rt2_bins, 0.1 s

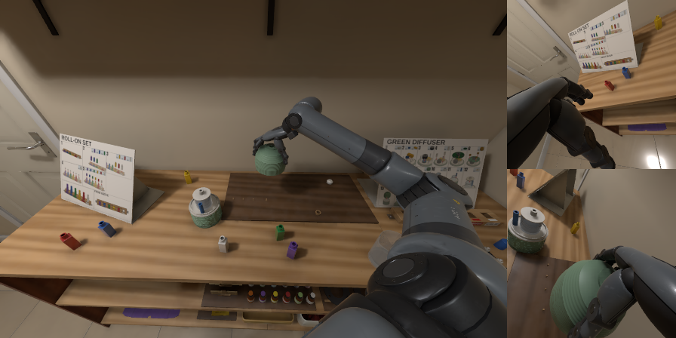R 589 -352 231, -1 0 -100, 87 50 -1, 96, tips 17 -16 119, 30 112 120, 6 116 118, -18 111 119. L 426 428 292, -1 1 -100, -100 0 1, 96, tips 17 13 122, 29 -106 123, 6 -107 125, -18 -107 121. Base. Head -27 38. Camera 127 -39 612, 70 -36 -62, -46 -89 0

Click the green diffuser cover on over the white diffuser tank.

0 130 146 129 128 128 128 0 128 128 128 128 128 128 128 128 128 128 128 128 128 128 128 128 128 128 0 128 128 128 128 128 128 128 128 128 128 128 128 128 128 128 128 128
